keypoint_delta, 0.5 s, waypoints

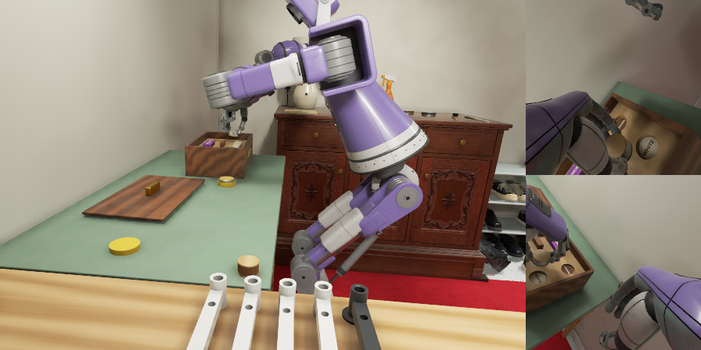R -88 116 1509, 0 100 -1, -92 0 -38, 26, tips 15 26 124, 24 67 125, 6 68 125, -10 40 66. L -103 194 1306, -10 99 -8, 91 5 -42, 27, tips 15 -25 124, 24 -68 125, 6 -67 125, -10 -43 56. Base. Camera 1072, 1 27 96, 100 -4 0

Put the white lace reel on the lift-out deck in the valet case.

R500499501503501501495501497t500500501i500500500m500500500r500500500 L513514527485500507512501495t501490498i499506499m500504499r500501501 B500500500
